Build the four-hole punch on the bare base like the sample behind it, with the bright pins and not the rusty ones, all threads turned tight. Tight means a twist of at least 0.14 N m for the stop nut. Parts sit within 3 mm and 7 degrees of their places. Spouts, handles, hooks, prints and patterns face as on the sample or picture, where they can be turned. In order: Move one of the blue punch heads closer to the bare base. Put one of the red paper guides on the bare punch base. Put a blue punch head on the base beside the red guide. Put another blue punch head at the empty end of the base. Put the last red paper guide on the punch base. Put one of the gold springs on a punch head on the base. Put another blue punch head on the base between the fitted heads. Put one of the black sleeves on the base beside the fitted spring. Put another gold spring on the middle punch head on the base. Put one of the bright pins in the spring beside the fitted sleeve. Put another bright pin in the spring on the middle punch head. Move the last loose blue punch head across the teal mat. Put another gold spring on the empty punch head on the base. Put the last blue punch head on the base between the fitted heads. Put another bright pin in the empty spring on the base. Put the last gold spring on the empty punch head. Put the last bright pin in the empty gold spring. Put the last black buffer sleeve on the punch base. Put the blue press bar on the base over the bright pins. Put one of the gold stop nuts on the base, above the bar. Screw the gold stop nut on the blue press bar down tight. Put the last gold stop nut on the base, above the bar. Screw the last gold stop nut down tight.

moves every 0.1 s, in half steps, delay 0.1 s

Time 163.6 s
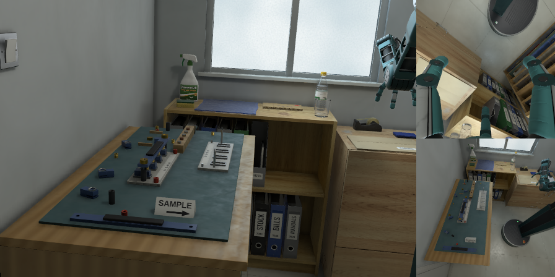C515 R693577702500600500400500497148t500416653i573542653m427542653e667544640

hold
R500496500t500506500i495497500m505497500
R498492499t500512500i490494500m510494500
R489482503500496500500t500511500i490494500m510494500
R475470507500492500500t500509500i491495500m509495500
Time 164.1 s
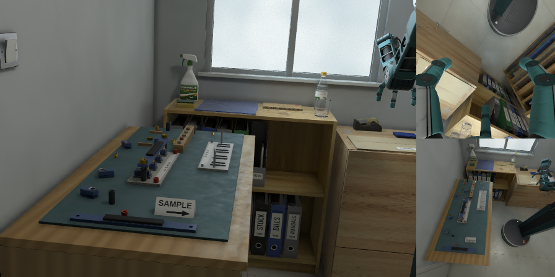C515 R692575702500600500400500496130t500427653i563537653m437537653e667544641

R452464514502486501500t500506500i491495500m509495500
R426462521502480501500t500505500i491495500m509495500
R407464523502474501500t500505500i491495500m509495500
R397468522502472501500t500507500i491495500m509495500
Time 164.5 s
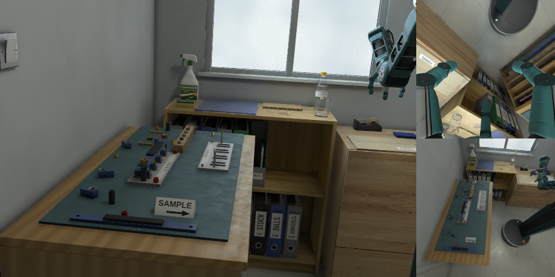C515 R678568706500600501402500482109t500434653i553531653m447531653e660541644

R394470517504472501500t500508500i491495500m509495500
R393470513503472503500t500508500i490494500m510494500
R393470506503470503500t500508500i490494500m510494500
R392470502503470503500t500508500i490494500m510494500
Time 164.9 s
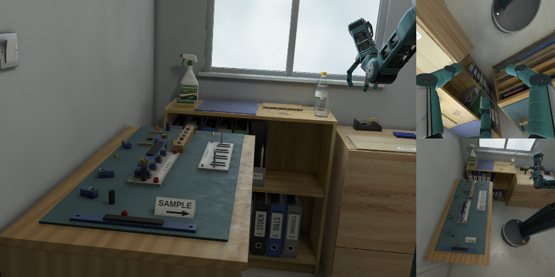C515 R655561709498600503408500461085t500444653i542524653m458524653e649539645

R394472498503472503500t500508500i489494500m511494500
R393472494504472501500t500509500i490494500m510494500
R393472487504472501500t500512500i495497500m505497500
R393472481503472503500t500512500i496498500m504498500
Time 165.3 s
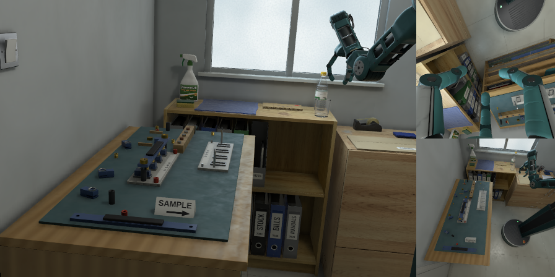C515 R632555708497600506418501443060t500456653i531518653m469518653e638537645

R395474475501470503500t500505499i498499499m502499499
R396474471501470503500t500507498i488493496m512493496
R397474468503472503500t500504500i499500500m501500500
R399474462503472503500t500506499i494497498m506497498
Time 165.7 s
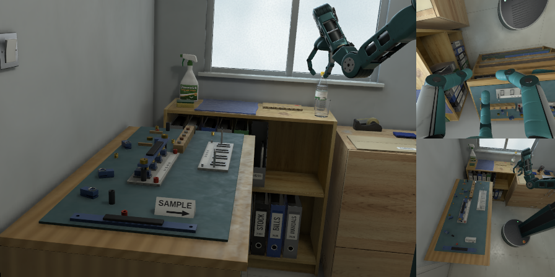C515 R609549702494600506432501426043t500465652i524514651m476514651e626535642

R401476456503472503500t500514496i488493495m512493495
R403476455503472503500t500500501i504502501m496502501
R405476449503472503500
R406476445503472503500t500493502
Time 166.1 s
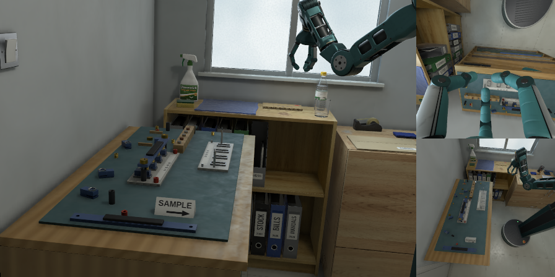C515 R588544692491599507449502414042t500469652i524514651m476514651e616532636

R410478440503472503500
R413478437503472503500
R415478431503472503500
R418478428501472503500
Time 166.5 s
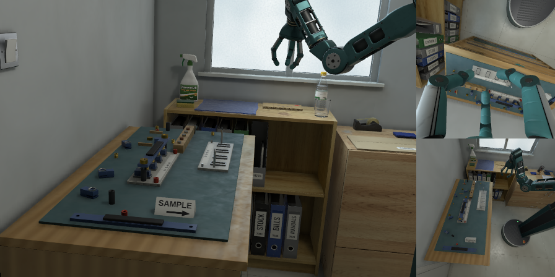C515 R571540681488599508466503406050t500467652i528516652m472516652e608531631

R422480423499472502500
R426480422499472502500
R429480419502472501500
R432482416502472501500
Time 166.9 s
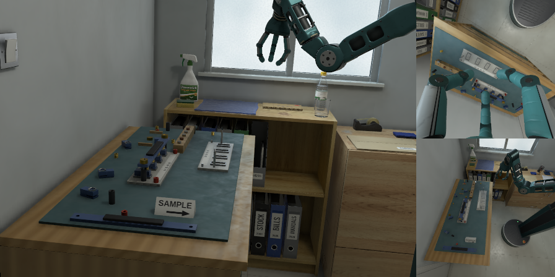C515 R552535662486599506489504401050t500467652i528516652m472516652e597528620

R436482411500474500500
R439480407500474500500
R443482407500472500500
R448482404501472498500
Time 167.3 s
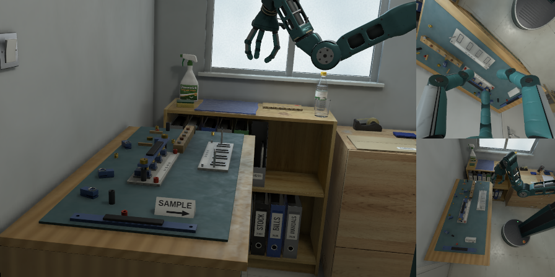C515 R539531642485599503509505401050t500467652i528516652m472516652e590524609

R453482401501472498500
R457484398501472498500
R461484398501474498500
R466484395501474498500
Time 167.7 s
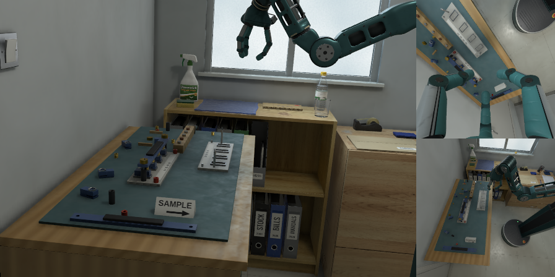C515 R529528621487599502529505404050t500466652i528516652m472516652e585521596

R470484394501474498500
R475484394501472498500
R481486393501472498500
R486486393501474498500
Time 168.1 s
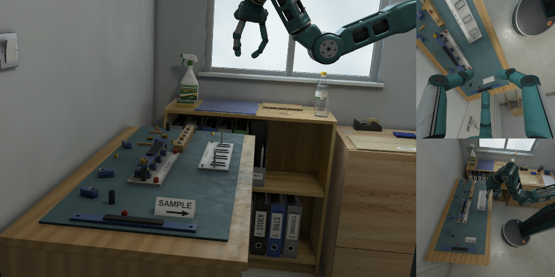C515 R524524598489599500548506412050t500467652i528516652m472516652e583518583

R488486398503476499500
R492488412503478499500
R497492436500484500500
R499496464498492499500
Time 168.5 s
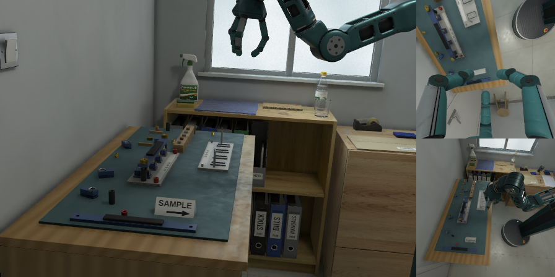C515 R522522578490599500561506421050t500467652i528516652m472516652e582515572

R500498487498496499500
R501500498
R500500500500500500500
hold
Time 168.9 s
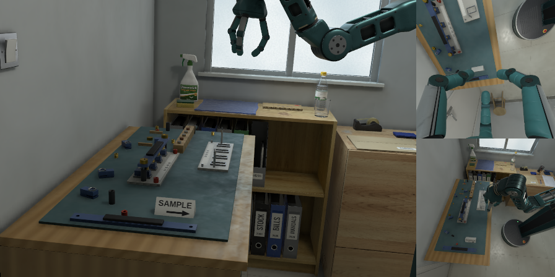C515 R522522577490599499562506422050t500467652i528516652m472516652e582514571

hold
B503500504
B510500514
B520501529
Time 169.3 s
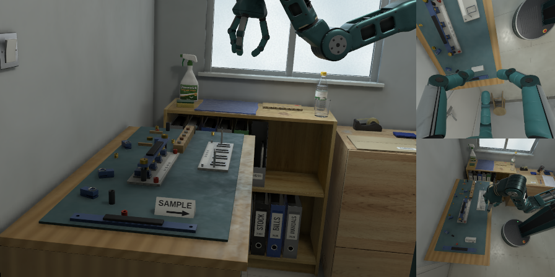C515 R521521574490599499563506423050t500466652i528516652m472516652e581514570

B530501543
R489506494 B538502554
R490506493 B545503563
R496504492 B549503571
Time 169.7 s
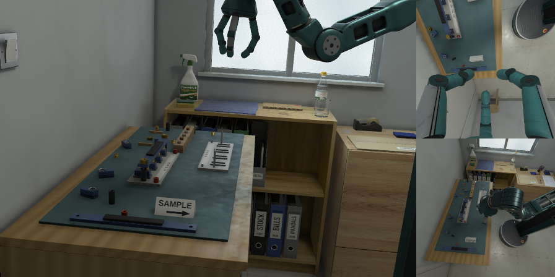C515 R509522548490599497575506434050t500466652i528516652m472516652e569514553

B551503572
B551504573
B550504572
B546503565
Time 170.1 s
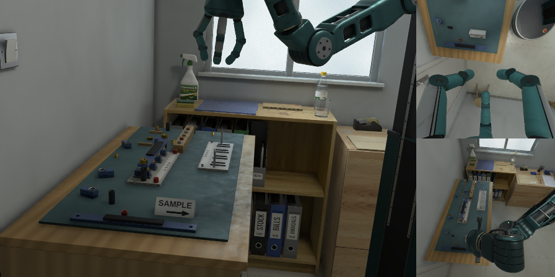C515 R500522508491599496587506452050t500466652i528516652m472516652e558514527

B541502556
B533502546
B524501535
B514501520
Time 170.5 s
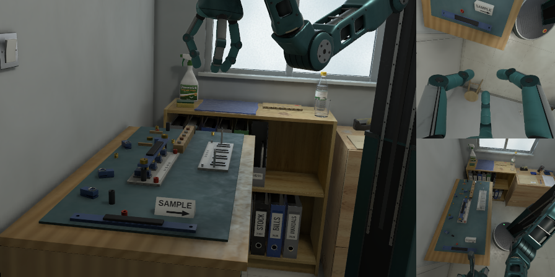C515 R498522481492600495593506465050t500466652i528516652m472516652e553514508

R506494508 B506501506
R503494509 B502501493
B504501480
B508500468
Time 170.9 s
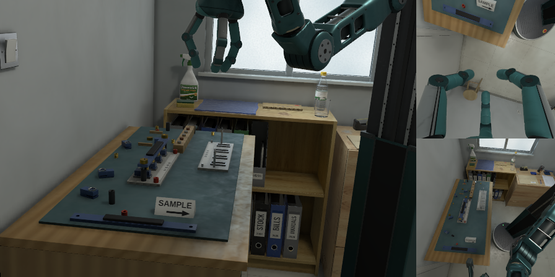C515 R496521483491599494593506464050t500466652i528516652m472516652e550514508

R494504500 B511500456
R490506499 B514500445
B516500436
B517499428
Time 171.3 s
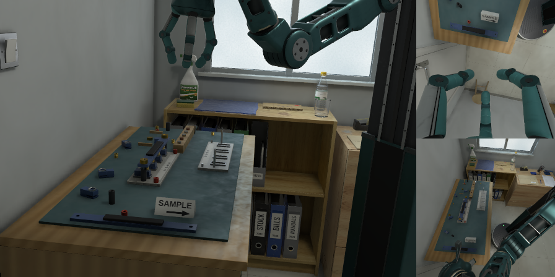C515 R478522500491599496587506450050t500466652i528516652m472516652e537514518

B518499422
R503498505 B519499420
B520499418
B520499418
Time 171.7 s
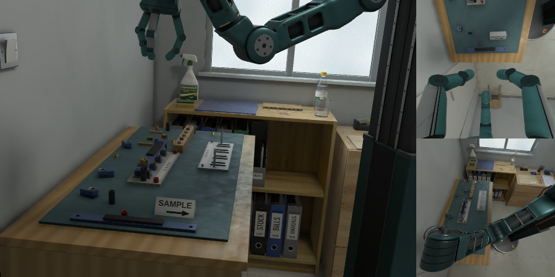C515 R460522532490599498573506432050t500466652i528516652m472516652e520514536

B519499422
B518499427
B516499435
B513499444
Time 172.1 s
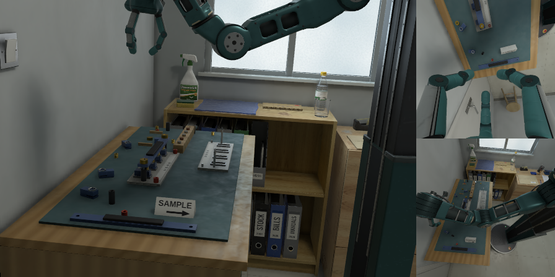C515 R448522565490600500557506418050t500466652i528516652m472516652e509514555

R503498499 B511500454
B508500467
B505500480
R502500494
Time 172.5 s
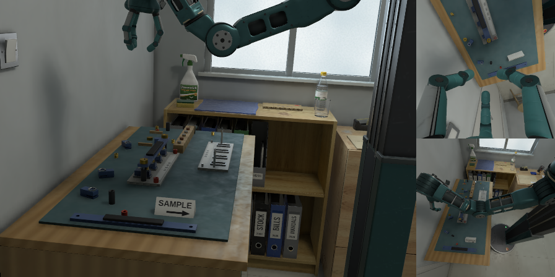C515 R446522582490599501548506413050t500466652i528516652m472516652e505514566

R502498494
hold
hold
hold
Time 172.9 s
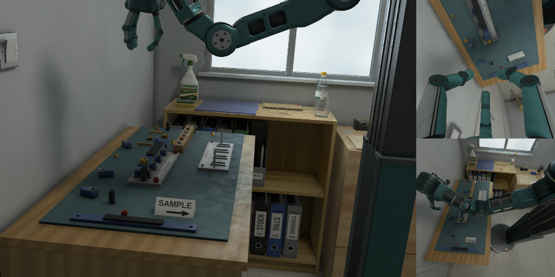C515 R446522581490599501548506413050t500466652i528516652m472516652e505514566

hold
hold
hold
hold
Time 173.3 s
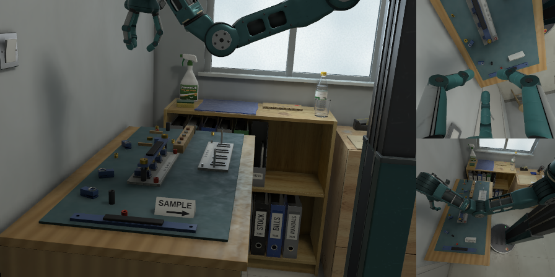C515 R446522581490599501548506413050t500466652i528516652m472516652e505514566

hold
R500504500
R500512500e500512500
R500522500e500522500
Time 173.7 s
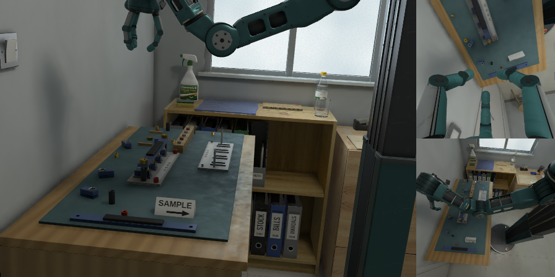C515 R446523581490599501548506413050t500466652i528516652m472516652e505515566

R500528500e498530499
R500534500e498534499
R500542500e500540500
R500548500e502546501
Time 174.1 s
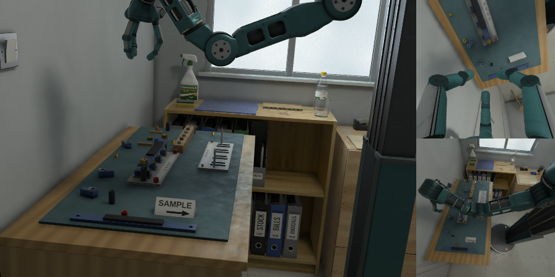C515 R446530581490599501548506413050t500466652i528516652m472516652e505523566

R500552500e502550501
R500550500e502550501
R500548500e502548501
R500544500e500544500
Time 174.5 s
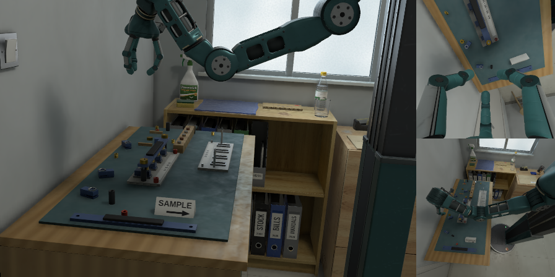C515 R446542581490599501548506413050t500466652i528516652m472516652e505534566

R500542500e500542500
R500538500e500540500
R500540500e500540500
R500540500e500540500
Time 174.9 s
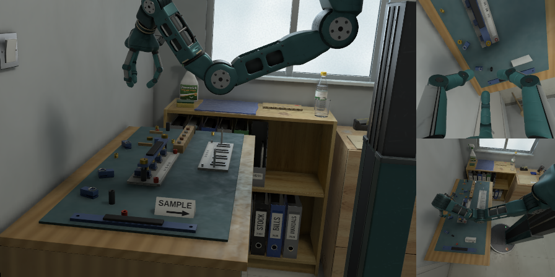C515 R446550581490599501548506413050t500466652i528516652m472516652e505543566

R500540500e500540500
R500538500e500538500
R500538500e500538500
R500538500e500538500
